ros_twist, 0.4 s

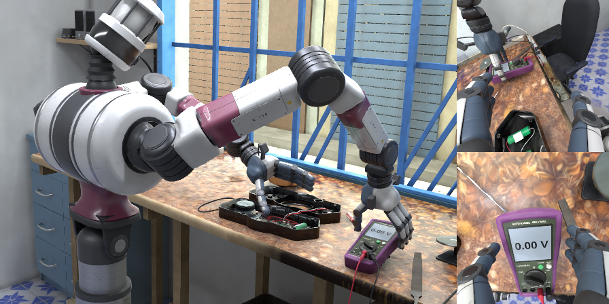R 568 -468 1048, 25 3 -97, 11 -99 0, 112, tips 0 -66 145, 23 64 147, 0 64 147, -23 64 146. L 452 -246 1118, -5 -87 -48, -88 27 -40, 126, tips 0 76 145, 23 -74 147, 0 -74 147, -23 -74 147. Camera -713 -1167 1591, 69 68 -23, 71 -71 2

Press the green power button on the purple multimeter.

right_twist: {linear: {x: -0.017, y: -0.002, z: 0.042}, angular: {x: 0.01, y: -0.03, z: 0.02}}
right_gripper: {position: 0.112}
right_thumb: {thumb_x: 0.000, thumb_y: 0.000, thumb_z: 0.000}
right_index: {index_x: 0.000, index_y: 0.000, index_z: 0.000}
right_middle: {middle_x: 0.000, middle_y: 0.000, middle_z: 0.000}
right_ring: {ring_x: 0.000, ring_y: 0.000, ring_z: 0.000}
left_twist: {linear: {x: 0.000, y: 0.000, z: 0.000}, angular: {x: 0.00, y: 0.00, z: 0.00}}
left_gripper: {position: 0.126}
left_thumb: {thumb_x: 0.000, thumb_y: 0.000, thumb_z: 0.000}
left_index: {index_x: 0.000, index_y: 0.000, index_z: 0.000}
left_middle: {middle_x: 0.000, middle_y: 0.000, middle_z: 0.000}
left_ring: {ring_x: 0.000, ring_y: 0.000, ring_z: 0.000}
